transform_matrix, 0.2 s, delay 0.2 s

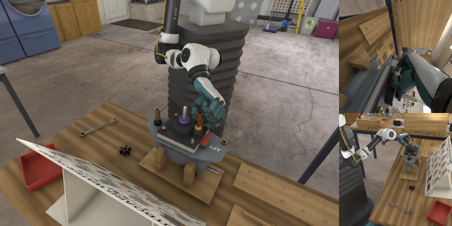R 474 -343 201, 38 -61 -69, 85 53 0, 1, tips 17 34 106, 18 58 107, 7 43 69, -10 40 62, -21 39 56. Base. Camera 796 -610 562, -71 35 -61, 44 90 1
matrix: -0.370 0.848 0.380 0.474 0.587 0.530 -0.612 -0.343 -0.720 -0.004 -0.694 0.201; gripper: 0.001; thumb: 0.017 0.034 0.106; index: 0.018 0.058 0.107; middle: 0.007 0.043 0.069; ring: -0.010 0.040 0.062; little: -0.021 0.039 0.056
base: 0.000 0.000 0.000

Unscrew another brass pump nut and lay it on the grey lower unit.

matrix: -0.057 0.997 0.053 0.470 0.694 0.078 -0.716 -0.345 -0.718 -0.004 -0.696 0.200; gripper: 0.007; thumb: 0.017 0.031 0.106; index: 0.018 0.061 0.108; middle: 0.007 0.043 0.070; ring: -0.010 0.040 0.063; little: -0.020 0.040 0.056
